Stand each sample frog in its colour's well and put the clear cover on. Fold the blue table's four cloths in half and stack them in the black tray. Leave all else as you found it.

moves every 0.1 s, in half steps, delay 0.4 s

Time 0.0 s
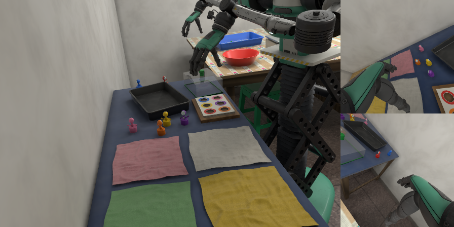C527 R528600725500600499410499456096t515488623i521606624m504606625r487607622l472604602e585558666 L524588505500600499590500544096t515512623i521394624m504394625r487393622l472396602e592551444

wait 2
Ri501500500r500489501l500498501
Ri502500500m501500500r500458494l502476507
Rm502500500r502437467l506446496
Rm502500500r503452448l507440467
Ri501500500l504464455
Rl501491467
Rl500501486
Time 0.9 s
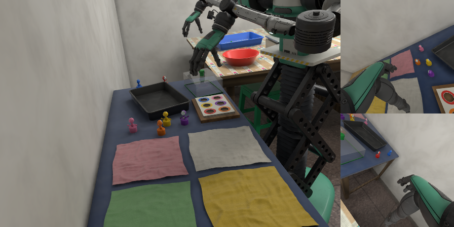C527 R528600725500600499410499456096t515488623i523605624m505606625r487574619l473587608e585558666 L524588505500600500590500544096t515512623i521394624m504394625r487393622l472396602e592551444

Ri500498501r500500495l501501494
R499500494t500506501i500491501m500494500 L501500496
R495500481t500511501i500486501m500488500 L504498489500502500500
R492502462t500512501i500488500m500488500 L508498477500504500500
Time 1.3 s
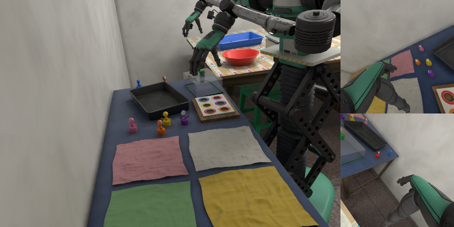C527 R528600725500600499410499456096t515488623i524605624m506606625r490540571l478538564e585558666 L524588505500600500590500544096t515512623i521394624m504394625r487393622l472396602e592551444

R489502445500498500500t500512500i500490500m500488500 L512498466500508500500
R485502424t500512500i500490500m500488500 L516498454500510500500
R480504405500498500500t500511500i500496500m500489500 L518498442500512500500
R476506390500498500500t500505500i500496500m500495500 L521496435500512500500
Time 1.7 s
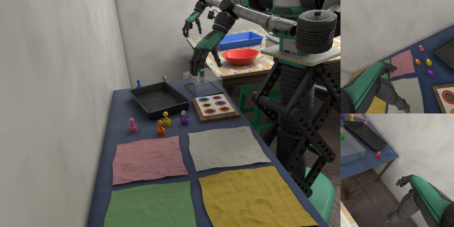C527 R527600723500600499410499456084t515496624i524593626m506597625r490540566l479539560e586560665 L525587504500600499590500544096t515512623i521394624m504394625r487393622l472396602e593551444

R473506384t500501500i500499500m500499500 L522496431500512500500
R472506381498496502500t500508499i500494499m500497499r500501498l500500499 L522496431500512500500e574486460
R472508381t500502500i500499500m500499500r500501500l499500500 L520496432500514500500
R472508381t500507500i500497500m500496500r500500499l500500499 L522496433502514500500
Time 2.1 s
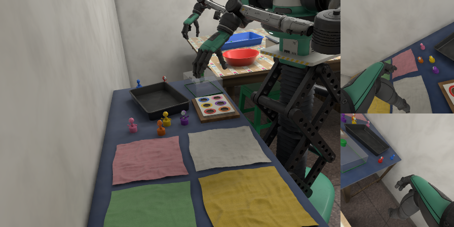C527 R524601707500600500411500455058t515510624i524584626m506583625r490540566l479539560e594571661 L528587494500600499593500537096t515512623i521394624m504394625r487393622l472396602e601550437

R472508381498498500500t500497500i500502500m500500501r500500501l500500501 L522496433502512500500
R472508381500496500500t500497500m500501500e514524476 L522496431500512500500
R472508381 L520496430500512500500
R472508381 L522496431500514500500
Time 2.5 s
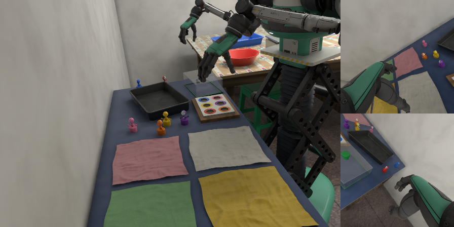C527 R518602683500600500412500453051t515515624i524580625m506581625r490541565l478539559e599582654 L532586480500600499596500528096t515512623i521394624m504394625r487393622l472396602e615548429

R471508383498498502500 L522496433500514500500
R471506383498496502500 L522496433500514500500
R472508381 L522496433500512500500
R472508381500496500500 L522496431500512500500
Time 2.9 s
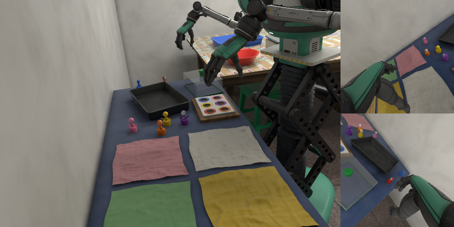C527 R512604659500600501413500451054t515513624i524581625m506581625r490540566l478539560e602588648 L536586467500600500598500520096t515512623i521394624m504394625r487393622l472396602e629546425

R472508381 L520496430500512500500
R472506381 L520496432500512500500
R472506381498498502500 L519496434500512500500
R472506381498496502500 L521496439500512500500
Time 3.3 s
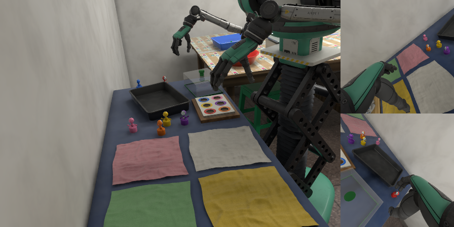C527 R506605636500600500414500450054t515513624i524582625m506581625r490540566l478539560e601591645 L540585453500600500599500511096t515512623i521394624m504394625r487393622l472396602e642544424

R472508381 L517498446500512500500
R471508383500496500500 L514498456500508500500
R471508383 L510498465500506500500
R469506383 L509498473500504500500
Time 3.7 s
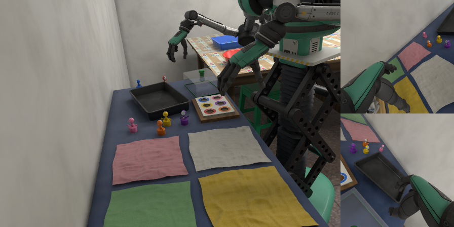C527 R500606612500600500415500448054t515513624i524582625m506581625r490540566l478539560e594593644 L544584440500600500600500502096t515512623i521394624m504394625r487393622l472396602e650542424

R472506381498498502500 L505498481500504500500
R472506381e428512447 L504498489
R471508383498496502500e432516434
R470508381
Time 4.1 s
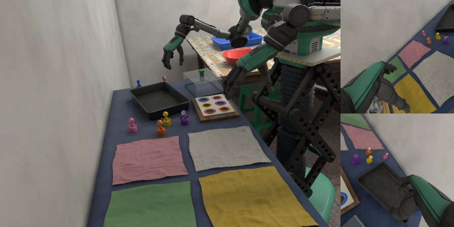C527 R494608588500600501416501446054t515513624i524582625m506581625r490540566l478539560e582593642 L547584431500600500600500496096t515512623i521394624m504394625r487393622l472396602e654541425

R470508381500498500500
R472510381500498500500
R471512383498496500500
R471520383498496500500
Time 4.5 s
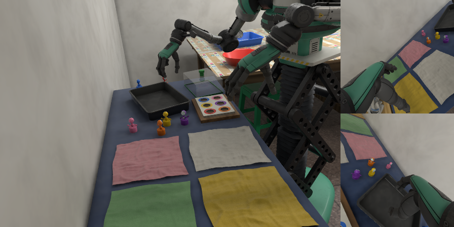C527 R488609565500600500417500444054t515513624i524582625m506581625r490540566l478539560e567595632 L548584429500600500600500495096t515512623i521394624m504394625r487393622l472396602e655541425

R471528385
R474540390
R477550399
R480556413
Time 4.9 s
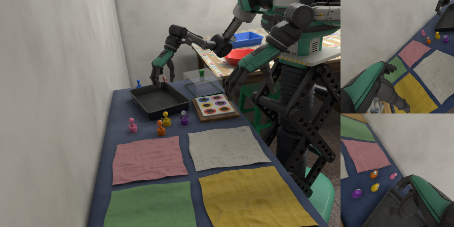C527 R482611541500600500418501443054t515513624i524582625m506581625r490540566l478539560e555596616 L548584429500600500600500495096t515512623i521394624m504394625r487393622l472396602e655541425

R484556428498498502500
R487552445
R489546458
R493536470500500500500
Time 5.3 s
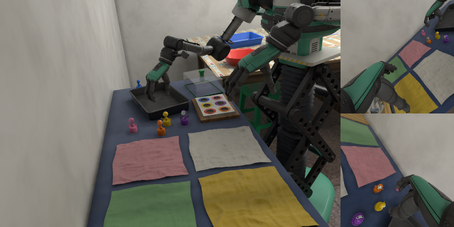C527 R477619520500600501418501442054t515513624i524582625m506581625r490540566l478539560e549595599 L548584429500600500600500495096t515512623i521394624m504394625r487393622l472396602e655541425

R496524479
R498514487e495494495
hold
hold
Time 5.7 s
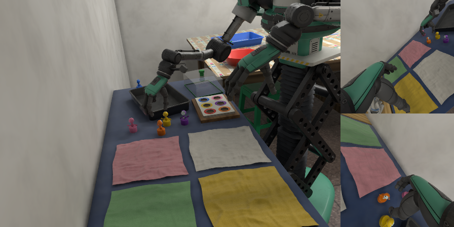C527 R474629509500600500419500441054t515513624i524582625m506581625r490540566l478539560e548594589 L548584429500600500600500495096t515512623i521394624m504394625r487393622l472396602e655541425

hold
R500506500
R502514498 L500500500
R504526499
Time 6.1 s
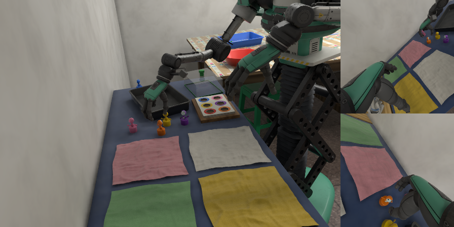C527 R474631507500600500419500441054t515513624i524582625m506581625r490540566l478539560e547593587 L548584429500600500600500495096t515512623i521394624m504394625r487393622l472396602e655541425

R504534499498500500500
R504540499e501502506
R502542498e494496509
R500538500e493496507
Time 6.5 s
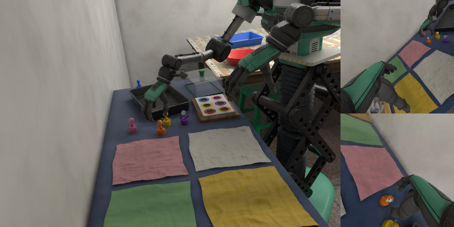C527 R474633507500600500419500441054t515513624i524582625m506581625r490540566l478539560e547593587 L548584429500600500600500495096t515512623i521394624m504394625r487393622l472396602e655541425

R502536500
R502530500
R500524500
R500516500
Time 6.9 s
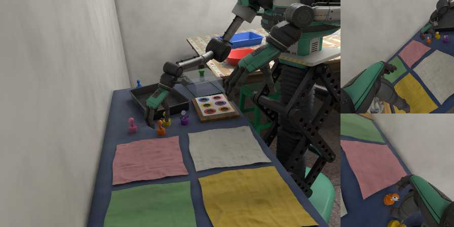C527 R474641507500600500419500441054t515513624i524582625m506581625r490540566l478539560e548593588 L548584429500600500600500495096t515512623i521394624m504394625r487393622l472396602e655541425

R500510500
R502506500
hold
R500500500
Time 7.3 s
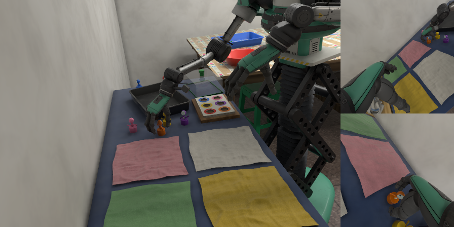C527 R474647506500600500419500442054t515513624i524582625m506581625r490540566l478539560e548594587 L548584429500600500600500495096t515512623i521394624m504394625r487393622l472396602e655541425

hold
hold
hold
Rt500503500i500497500m500497500
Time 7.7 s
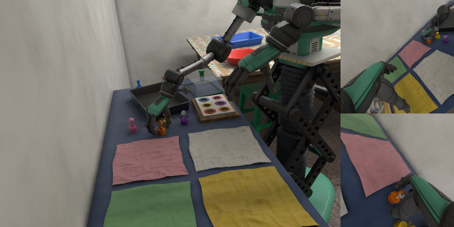C527 R475648507500600500419500442054t515513624i524582625m506581625r490540566l478539560e548594587 L548584429500600500600500495096t515512623i521394624m504394625r487393622l472396602e655541425

Rt500506500i500495500m500495500
Ri500495500m500495500
Rt500504500i500495500m500495500
Rt500504500i500495500m500495500
Ri500495500m500495500
Rt500503500i500495500m500495500
Rt500504500i500495500m500495500
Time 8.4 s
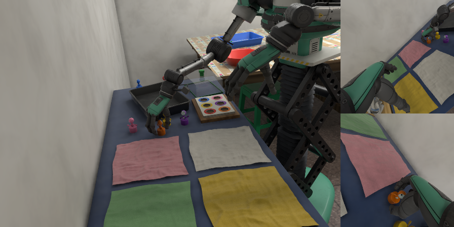C527 R474648506500600499419500442044t515518624i524577625m506576625r490540566l478539560e548594587 L548584429500600500600500495096t515512623i521394624m504394625r487393622l472396602e655541425

Rt500504500i500495500m500495500
Rt500504500i500495500m500495500
Rt500499500i500501500m500495500
Rt500504499i500499499m500499499l500500499
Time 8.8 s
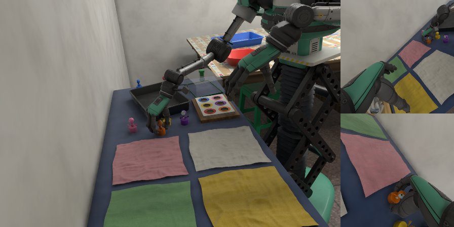C527 R474648506500600499419500442034t515521624i524570625m506570625r490540566l478539560e548594587 L548584429500600500600500495096t515512623i521394624m504394625r487393622l472396602e655541425

Rt501510498i499496499m500498498r500500498l500501498
Rt501512498i499495499m500497498r500500497l501500497
Rr500500497l501501497
Ri500494499m500495499r500500497
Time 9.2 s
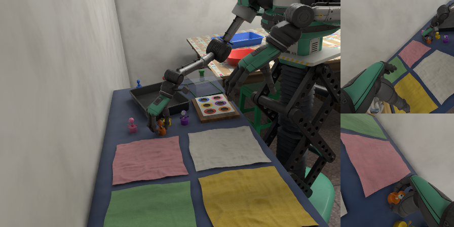C527 R474648506500600499419500442030t515522625i524568625m506565626r490540566l478539560e548594587 L548584429500600500600500495096t515512623i521394624m504394625r487393622l472396602e655541425

Rt500510498r500500497l501500498
Rr500500497l500500498
Rm500495498r500500497l500500498
Rr500500497l500500498
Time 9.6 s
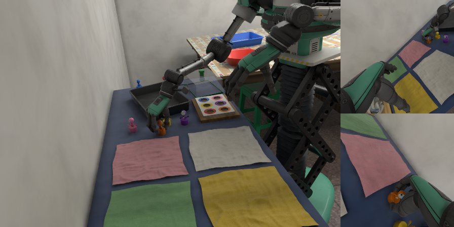C527 R474648506500600499419500442027t516524624i523567625m506566625r490540563l479540556e548594587 L548584429500600500600500495096t515512623i521394624m504394625r487393622l472396602e655541425

R500494500t501511497l500501498
R500486500r499501498l500501498
R500472500t501512497i499494498
R500460500r500501499l500501499
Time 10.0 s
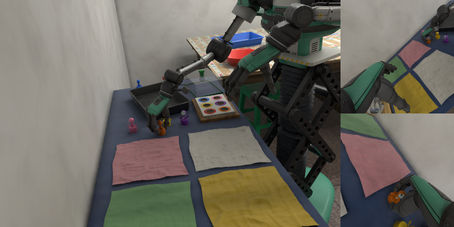C527 R474648506500600499419500442027t515524624i524567625m506566625r491540559l479540554e548594587 L548584429500600500600500495096t515512623i521394624m504394625r487393622l472396602e655541425

R500444500r500501499
R500432500m500494498
R509422506
R528420513500498500500i499493499r500501499
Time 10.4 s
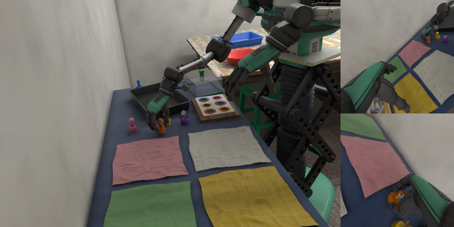C527 R474644506500600499419500442027t515525624i524567625m506566625r490541557l478541552e548594588 L548584429500600500600500495096t515512623i521394624m504394625r487393622l472396602e655541425

R551436523500494500500t501513497
R572462531500488498500
R587486537502486498500
R592496540502486498500i498493498
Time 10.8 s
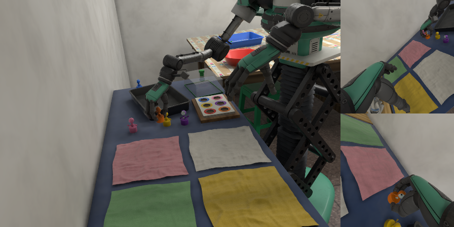C527 R476631507500600499419499441027t515525624i524567625m506566625r490542556l478542551e546593589 L548584429500600500600500495096t515512623i521394624m504394625r487393622l472396602e655541425

R594500541502486498500
R592502540500486498500
R592502540500486498500
R592502540500486498500e535502569
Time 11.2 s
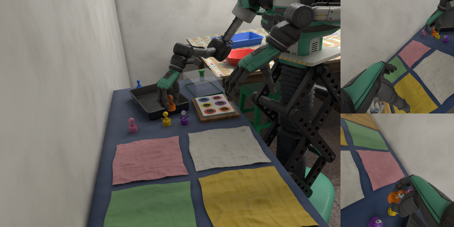C527 R490624513500600500423499436027t515525624i524567626m506566625r490543556l478542551e550596599 L548584429500600500600500495096t515512623i521394624m504394625r487393622l472396602e655541425

R592500540500486498500
R592502540500486498500
R592502540502486498500
R593502538502486500500
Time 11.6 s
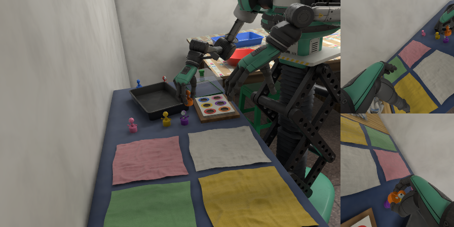C527 R508624521500600500430499429027t515525624i523567625m506566625r490543556l478542551e558599612 L548584429500600500600500495096t515512623i521394624m504394625r487393622l472396602e655541425

R591502538500486500500
R587506537500484498500
R573518533500486498500
R555536524
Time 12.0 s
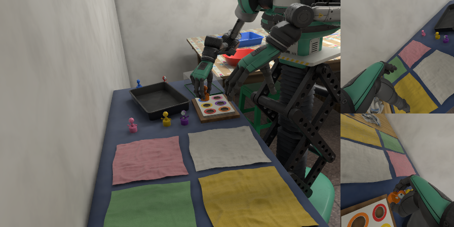C527 R527624529500600500436500423027t515525624i523567625m506566625r490543556l478542551e566598625 L548584429500600500600500495096t515512623i521394624m504394625r487393622l472396602e655541425

R534550514
R515554507
R504548503
R500540500
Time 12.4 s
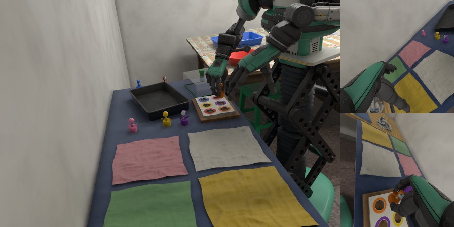C527 R543626536500600500444500417027t515525624i523567625m506566625r490543556l478542551e573594637 L548584429500600500600500495096t515512623i521394624m504394625r487393622l472396602e655541425

R500530500
R500522500
R500512500
hold
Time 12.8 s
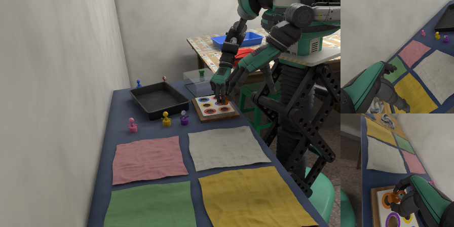C527 R546636537500600500444500417027t515525624i523567625m506566625r490543556l478542551e578593641 L548584429500600500600500495096t515512623i521394624m504394625r487393622l472396602e655541425

hold
hold
R500500500
R498502502
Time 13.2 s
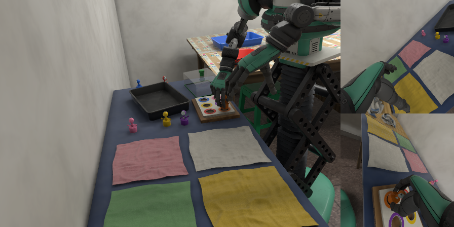C527 R546640537500600500444500417027t515525624i523567625m506566625r490543556l478542551e580594640 L548584429500600500600500495096t515512623i521394624m504394625r487393622l472396602e655541425

R498506502
R498506500
R500506500
R500506500
R500506500
R500506500
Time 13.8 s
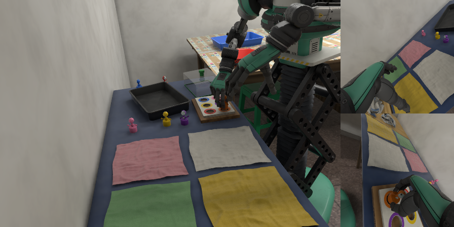C527 R545641537500600500444500417027t515525624i523567625m506566625r490543556l478542551e580594641 L548584429500600500600500495096t515512623i521394624m504394625r487393622l472396602e655541425

R500506500
R502508500
R502508500
R500506500
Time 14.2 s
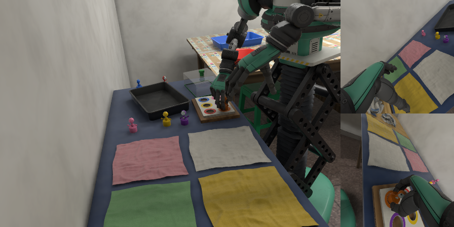C527 R545642537500600500444500417027t515525624i523567625m506566625r490543556l478542551e580594640 L548584429500600500600500495096t515512623i521394624m504394625r487393622l472396602e655541425

R500504500
hold
hold
Rt500507499i500496499m500497499
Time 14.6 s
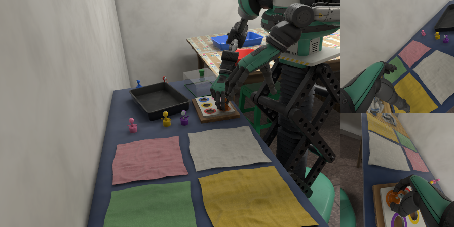C527 R545644537500600500444500417027t515525624i523567625m506566625r490543556l478542551e580594640 L548584429500600500600500495096t515512623i521394624m504394625r487393622l472396602e655541425

Rt500499500i500500501m500499500
Ri500501500m500501500
Rt500499500i500502500m500502500
Rt500499500i500503500m500503500
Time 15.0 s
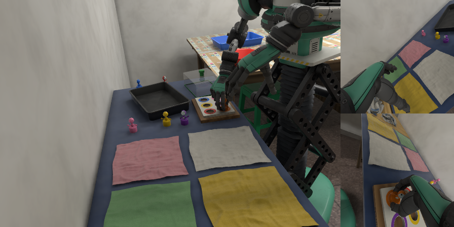C527 R545644537500600500444500417027t515525624i523567625m506566625r490543556l478542551e580594640 L548584429500600500600500495096t515512623i521394624m504394625r487393622l472396602e655541425

Rt500498500i500504500m500503500
Rt500492500i500511500m500510500r500500503l500498502
Ri500514499m500510500r500499504l501498503
Rt500495500i500513499r500498507l501498504
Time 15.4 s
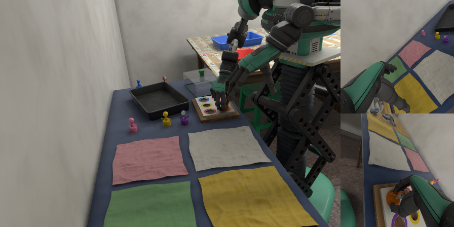C527 R545644537500600500444500417031t515522624i524568626m506568625r490543556l478542551e580594640 L548584429500600500600500495096t515512623i521394624m504394625r487393622l472396602e655541425

Ri500505500m500503500l501499505
Ri500498500m500502500r500500503
Rr500500502l500500503
Ri500497500r500500502
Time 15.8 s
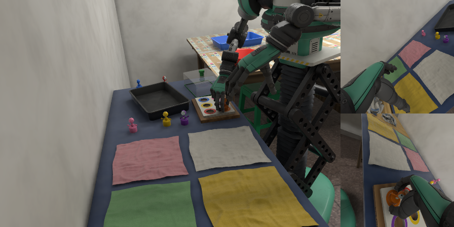C527 R545644537500600500444500417049t515515624i524580625m506577625r490542559l479540554e580594640 L548584429500600500600500495096t515512623i521394624m504394625r487393622l472396602e655541425

Rm500501500
Rr500500501l500500501
hold
hold
R500492500t500498500i500502500m500502500
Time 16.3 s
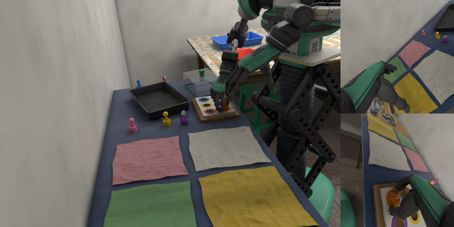C527 R545644537500600500444500417051t515514624i524580625m506579625r490541565l479539559e580594640 L548584429500600500600500495096t515512623i521394624m504394625r487393622l472396602e655541425

R500482500m500501500
R500468500m500501500
R500456500
R498440500
R494430499
R475430492502496500500
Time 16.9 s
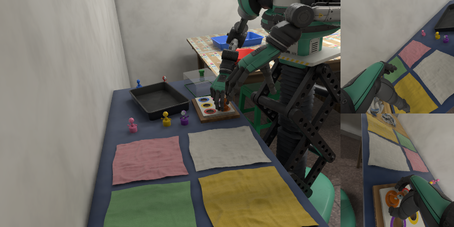C527 R545642537500600500444500417054t515513624i524581625m506581625r490541566l479539560e580594640 L548584429500600500600500495096t515512623i521394624m504394625r487393622l472396602e655541425

R450438483502492500500
R423462475500488500500
R409486472500486498500
R403502471500484498500
